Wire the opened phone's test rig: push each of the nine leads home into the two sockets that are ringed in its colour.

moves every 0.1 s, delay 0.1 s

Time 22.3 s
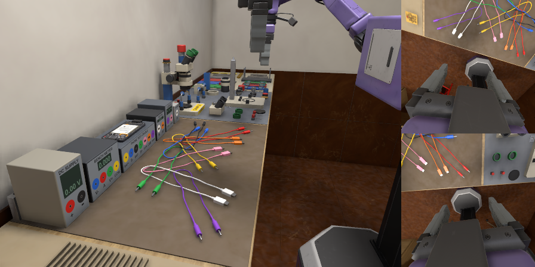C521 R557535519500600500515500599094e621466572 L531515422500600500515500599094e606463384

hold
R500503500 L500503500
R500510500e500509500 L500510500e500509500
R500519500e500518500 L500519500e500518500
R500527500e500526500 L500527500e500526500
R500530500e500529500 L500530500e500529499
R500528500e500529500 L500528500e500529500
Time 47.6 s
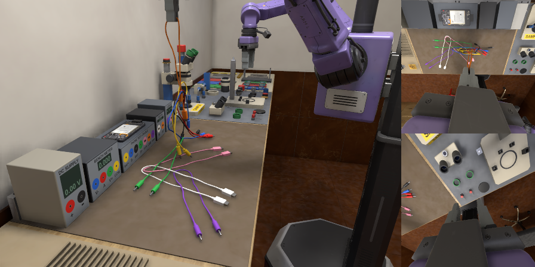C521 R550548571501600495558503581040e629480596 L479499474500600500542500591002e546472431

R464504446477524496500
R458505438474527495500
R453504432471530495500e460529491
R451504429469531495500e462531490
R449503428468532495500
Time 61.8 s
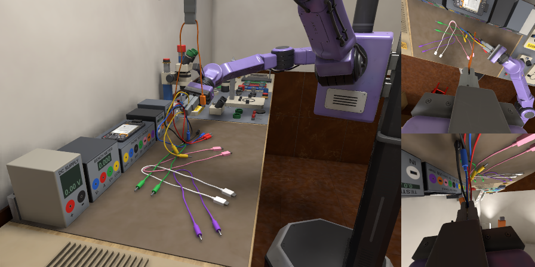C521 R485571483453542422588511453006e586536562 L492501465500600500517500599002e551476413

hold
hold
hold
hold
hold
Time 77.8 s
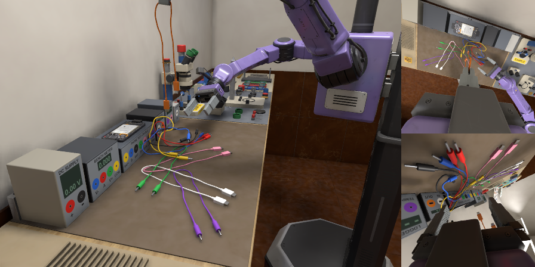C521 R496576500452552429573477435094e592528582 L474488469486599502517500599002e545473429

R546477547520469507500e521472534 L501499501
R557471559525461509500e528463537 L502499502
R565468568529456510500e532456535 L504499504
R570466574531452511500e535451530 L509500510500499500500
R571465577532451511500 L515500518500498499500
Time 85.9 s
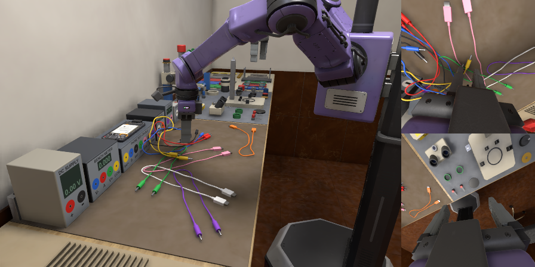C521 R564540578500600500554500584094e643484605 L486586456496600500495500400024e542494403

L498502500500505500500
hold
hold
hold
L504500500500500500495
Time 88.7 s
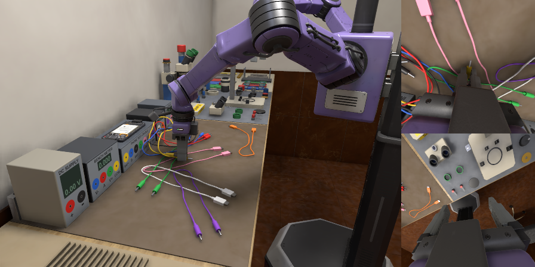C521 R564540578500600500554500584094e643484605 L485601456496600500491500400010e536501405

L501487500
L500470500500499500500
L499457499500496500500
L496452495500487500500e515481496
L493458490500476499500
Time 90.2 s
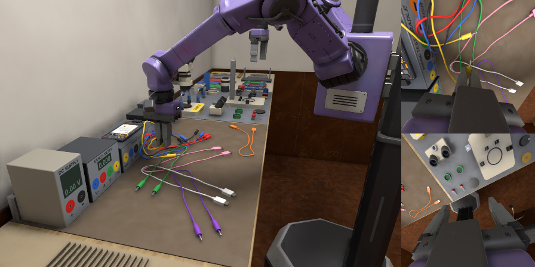C521 R564540578500600500554500584094e643484605 L471583440500600500597500476010e539486414

L482499478501445500500
L482500478501445500500e492501514
L482499478501444501500e492502513
L481500478501444501500
L481499478501444501500
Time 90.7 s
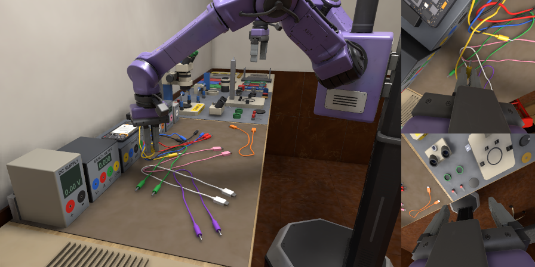C521 R564540578500600500554500584094e643484605 L464583432499600501587500549010e536486420

L481500479501445501500
L479499481501448501500
L477500484500453502500
L477503489500464501500
L478508495500477501500
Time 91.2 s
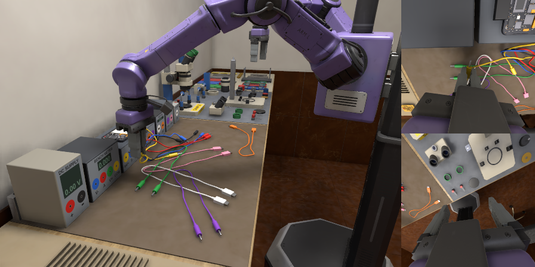C521 R564540578500600500554500584094e643484605 L455583424497600501536500593010e532490426

L483518499500488501500
L489525500
L495526500
L498520500
hold
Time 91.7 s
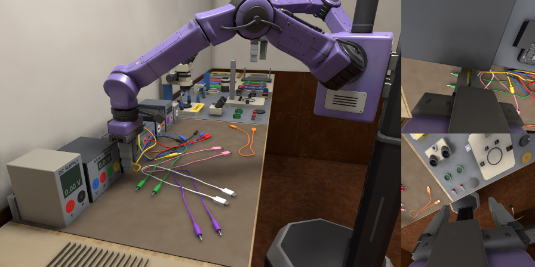C521 R564540578500600500554500584094e643484605 L451591424496600501526500597010e527497429

hold
hold
hold
L497500501
L494501502
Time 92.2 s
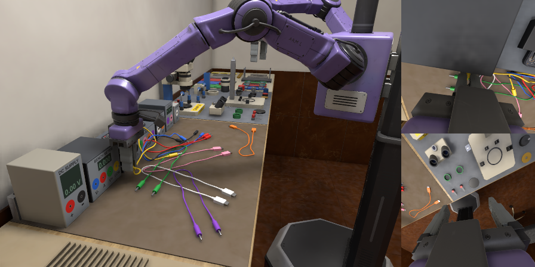C521 R564540578500600500554500584094e643484605 L451592424496600501526500597010e527497429

L492501503
L491500503
L494500502
hold
L498500501501500500500
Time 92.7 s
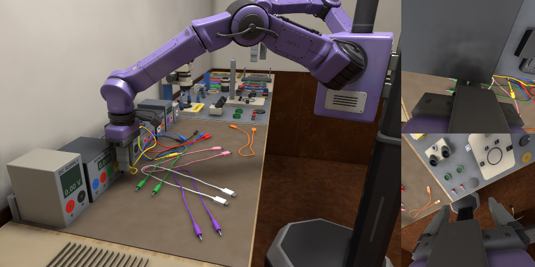C521 R564540578500600500554500584094e643484605 L448593425496600501526500597010e525500430

hold
hold
L499500501500500500500
hold
hold
L497500501
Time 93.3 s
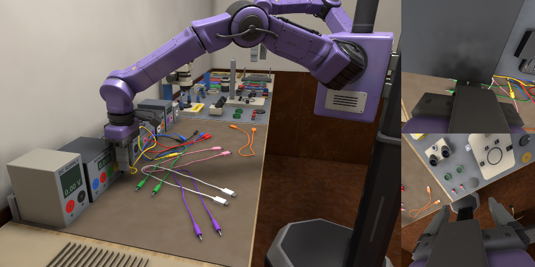C521 R564540578500600500554500584094e643484605 L448593425497600501525500597010e525501430

L493500502
L487500504
L483500505
R499500500 L483500505
L485500504
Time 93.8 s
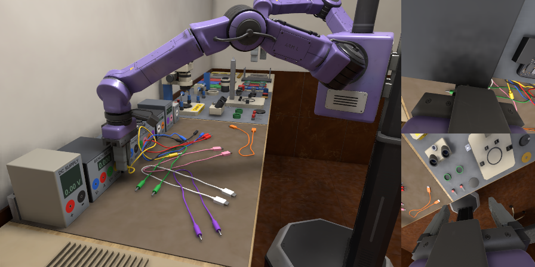C521 R564540578500600500554500584094e643484605 L446592425498600501526500597010e523505431

hold
hold
L492501502
L496501501
L499501500
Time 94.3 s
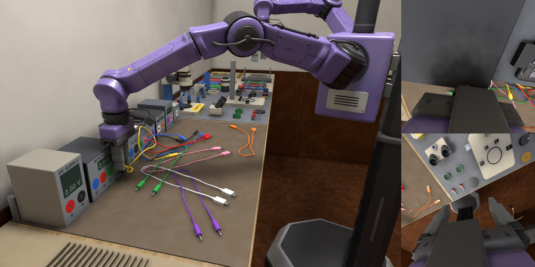C521 R565540578500600500554500584094e643484605 L445592426499600501526500597010e523506431

L501500500
L502500500
hold
hold
hold
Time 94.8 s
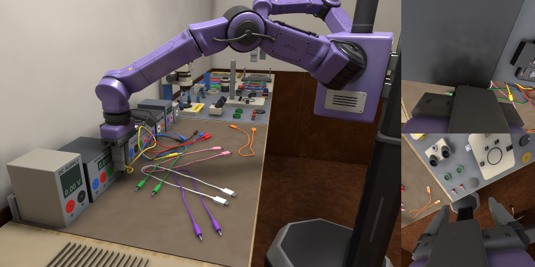C521 R564540578500600500554500584094e643484605 L445593426497600501525500597010e524503431

hold
L501500501500500500510
L501500500500500500508
L501500500
hold
L501498500
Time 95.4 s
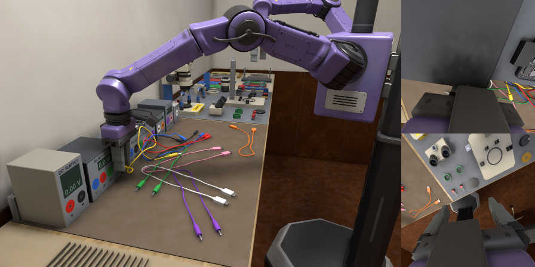C521 R564540578500600500554500584094e643484605 L446593426496600501525500597018e524503431

L501494500
L503486499
L507477499500501500500
L513474500500505500500
L519477504500512499500
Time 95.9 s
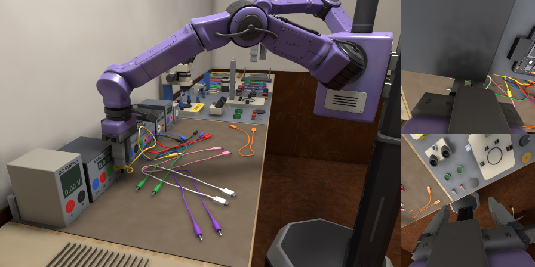C521 R564540578500600500554500584094e643484605 L448586426496600501528500596018e526498430

L522484511500523499506
L523491518499536498500
L523496525499545499500
L523499529499551498500
L523500531499554499500
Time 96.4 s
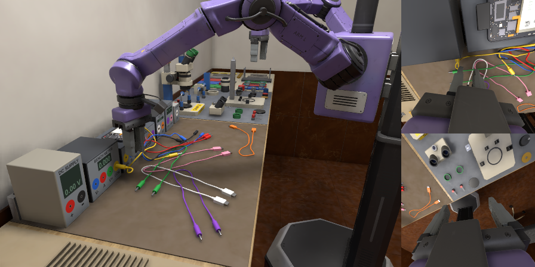C521 R564540578500600500554500584094e643484605 L456583432498600501567500574024e532489427

L522500532499555499500e508493489
L522500532499555499500e508494488
L522499532499555499500e507496488
L523500532498555499500e506497490
L523499532498555500500
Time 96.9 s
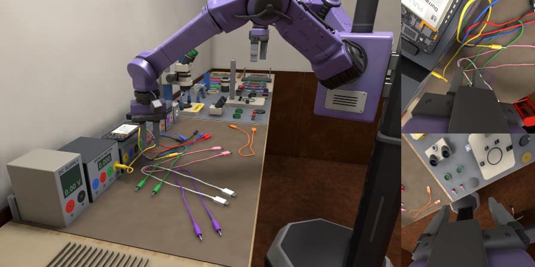C521 R564540578500600500554500584094e643484605 L466583446500600500600500501024e535487422

L523500532499554500500
L522502532499554500500
L521505530499552500500
L520509528499549501500
L516510523499540501500
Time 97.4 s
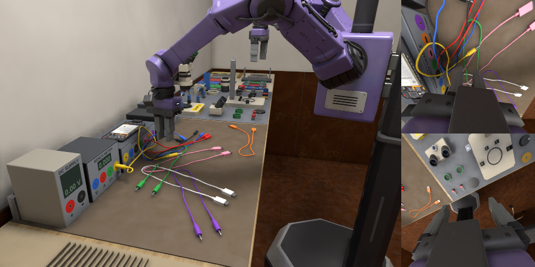C521 R564540578500600500554500584094e643484605 L474584457499600498580500440024e536487420

L512508516500528500500
L507505510500517500500
hold
hold
hold
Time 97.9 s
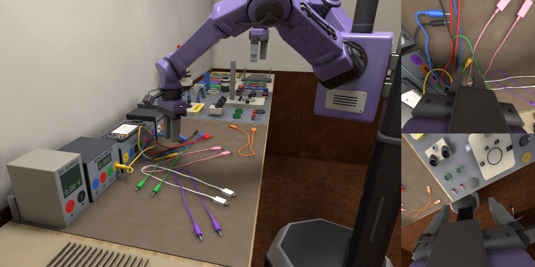C521 R564540578500600500554500584094e643484605 L477587461498600498561500421024e535488419

hold
L498500499502508498495
L496501498503517495500
L494506497504524493500
L494513496504525492500
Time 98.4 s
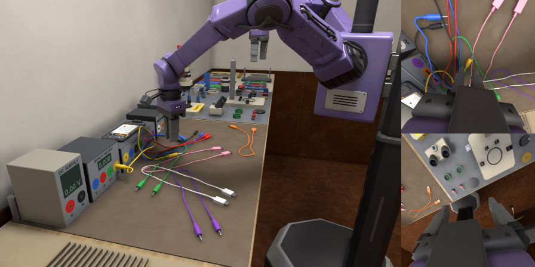C521 R564540578500600500554500584094e643484605 L476587461502600500550499413019e534492417

L497527498503519494500
L500538499
L502538501
L502530501
L501517500
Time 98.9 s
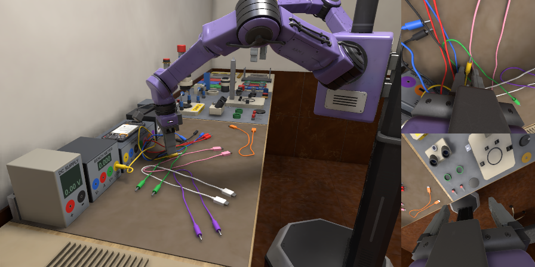C521 R564540578500600500554500584094e643484605 L475599461508600502534499406019e529500418

L501508500501500500481
hold
hold
L500500500500500500500
hold
hold
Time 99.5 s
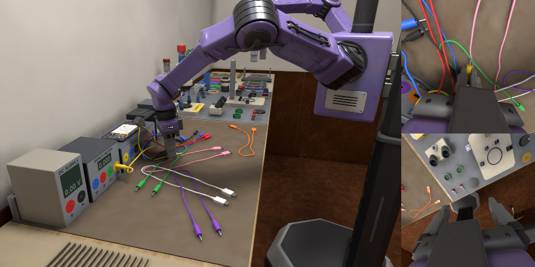C521 R564540578500600500554500584094e643484605 L476601461508600503534500406011e529500418

L498500499
L494500498
L488499495
L482498493
L482493493
L486486495e500502499
